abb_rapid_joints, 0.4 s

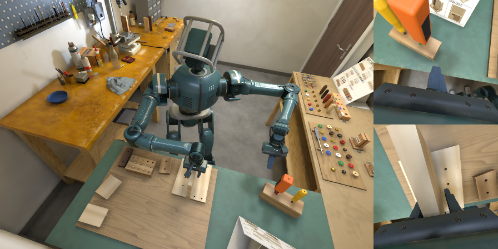R joints 81 25 -83 95 -98 94 92, 461 -72 105, 0 -1 -100, -39 -92 0, 43. L joints 101 74 -103 114 -101 61 17, 490 319 153, 45 -13 -89, -43 -90 -9, 0. Torso joints 366. Base. Camera 895 -219 978, -66 14 -74, 15 99 5
T_ROB_R: MoveAbsJ [81.0,25.5,-83.5,95.4,-98.1,93.6,92.5], vmax, fine, tool0;
T_ROB_R: g_MoveTo 42.8;
T_ROB_L: MoveAbsJ [100.7,73.8,-103.2,113.9,-100.9,61.1,16.6], vmax, fine, tool0;
T_ROB_L: g_MoveTo 0.0;
Set_torso [366.5];
Set_base [0.0,0.0,0.0];

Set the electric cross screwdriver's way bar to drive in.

T_ROB_R: MoveAbsJ [85.6,25.1,-80.3,95.3,-93.6,98.4,92.8], vmax, fine, tool0;
T_ROB_R: g_MoveTo 43.9;
Set_base [0.1,0.1,0.0];
